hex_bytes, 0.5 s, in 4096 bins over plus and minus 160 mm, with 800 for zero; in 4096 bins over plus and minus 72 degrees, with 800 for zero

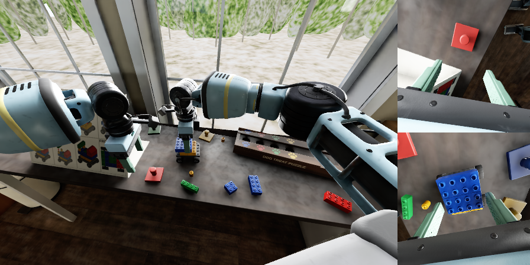R -42 414 400, 0 100 -1, 1 1 100, 75. L -204 375 292, 0 100 0, -1 0 -100, 75. Base. Camera 1290, 0 67 74, 100 0 0

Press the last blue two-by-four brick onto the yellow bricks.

39356272D8058038144028018008008007F4800506800800800
